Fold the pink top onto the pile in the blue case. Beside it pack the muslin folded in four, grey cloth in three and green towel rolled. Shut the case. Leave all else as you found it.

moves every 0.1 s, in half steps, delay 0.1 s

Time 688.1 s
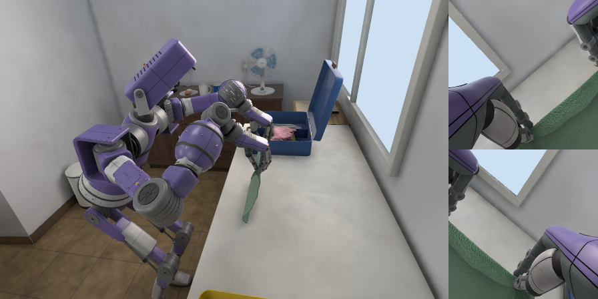C529 R522615424510599498599490493000t515538625i522552626m502551625r487547622e453600369 L531615465510599498407510534000t515464625i521450626m503450624r487453622e497596546

R550542488 L550542488
R548544488e506516506 L547544490e502518492
R547546490 L547546490e503516490
R547546490 L547546490
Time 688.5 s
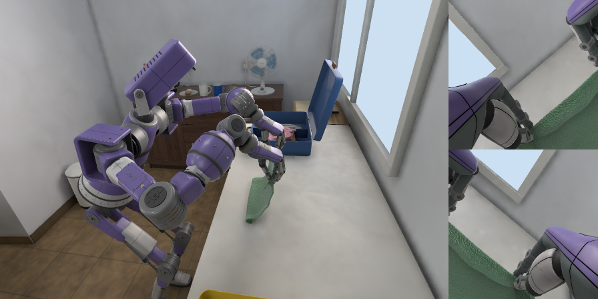C529 R532625421510599498599490493000t515538625i522552626m502551625r487547622e454604371 L541625462510599498407510534000t515464625i521450626m503450624r487453622e497600544

R547546490 L547546490
R545546489499500497500 L545546489499500497500
R543546490 L545546491499500496500
R542548492499500496500 L545548491
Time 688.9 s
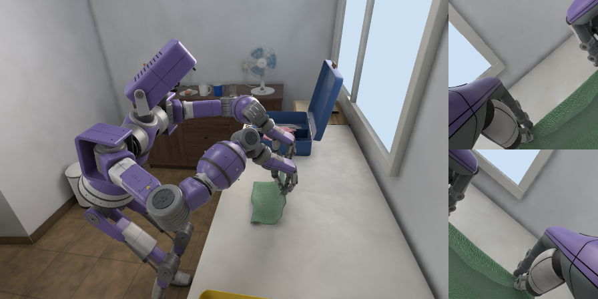C529 R542634419511599497599489493000t515538625i522552626m502551625r487547622e457608374 L550634460511599497407511534000t515464625i521450626m503450624r487453622e498605541

R543548490 L545548491499500496500
R545548489499500496500 L545548491
R545546489499500496500 L545546491499500496500
R547544490498500493500 L547544490498500493500e502516480
